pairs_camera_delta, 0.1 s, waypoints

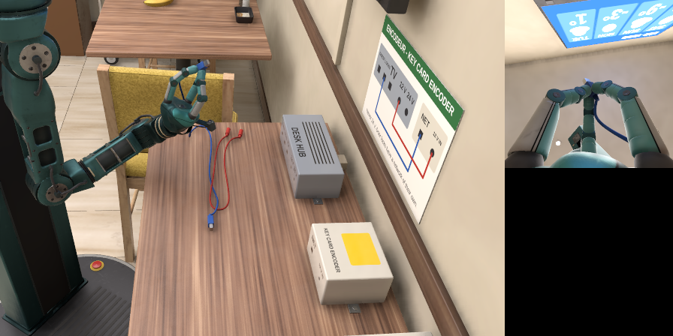R -125 -221 1146, 47 -76 -44, -64 -64 43, 5, tips 0 -5 151, 12 7 152, -12 7 152. Base. Camera 855, 7 -78 -62

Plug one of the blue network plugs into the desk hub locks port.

position x=+2 y=-14 z=-1 rotation rx=+8.8 ry=-1.8 rz=-10.4 grip=+5 thumb thumb_x=+0 thumb_y=+6 thumb_z=-3 index index_x=-32 index_y=-12 index_z=-24 middle middle_x=+32 middle_y=-10 middle_z=-22 | base forward=+1 left=+0 turn_left=+0.0
